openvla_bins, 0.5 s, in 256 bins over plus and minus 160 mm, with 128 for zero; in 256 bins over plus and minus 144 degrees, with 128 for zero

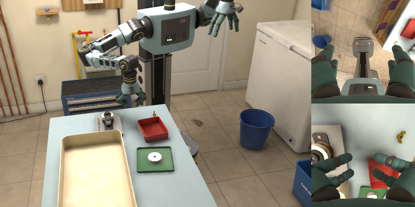R -113 13 1470, 2 85 52, 98 -12 17, 36, tips 19 -26 110, 19 26 110, -19 26 110, -19 -26 110. L 310 -333 1406, 0 86 52, -84 28 -47, 112, tips 19 66 131, 19 -66 131, -19 -66 131, -19 66 131. Base. Camera 859, 0 -86 -52

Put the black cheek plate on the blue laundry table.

66 143 104 128 128 128 82 128 128 128 128 128 128 128 128 128 128 128 128 128 128 128 128 128 128 255 128 128 128 128 128 128 128 128 128 128 128 128 128 128 128
